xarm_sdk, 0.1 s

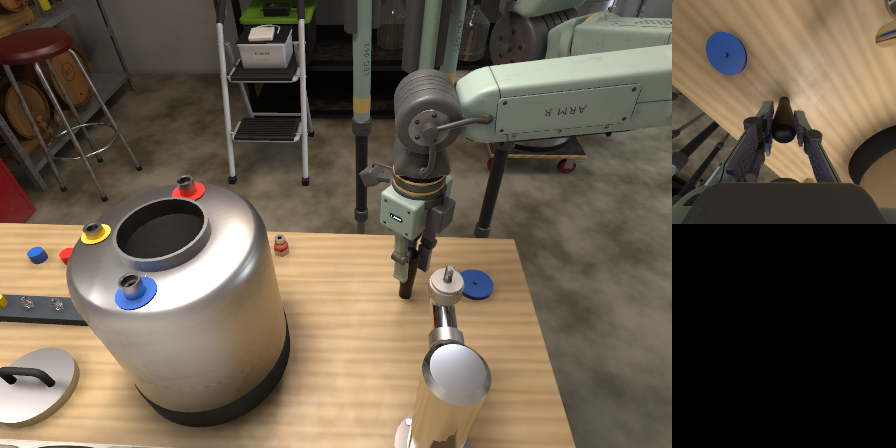R 416 -372 75, 0 0 -100, 35 -94 0, 25. Base. Camera 744 -640 553, -66 31 -69, 46 89 -4
arm.set_servo_cartesian([416.0, -372.2, 74.7, -180.0, 0.0, 20.4])
arm.set_gripper_position(178)
base.move(0.0, 0.0, 0.0)

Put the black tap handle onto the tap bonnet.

arm.set_servo_cartesian([416.1, -372.2, 79.2, -180.0, 0.0, 23.4])
arm.set_gripper_position(123)
base.move(-0.1, 0.0, 0.0)
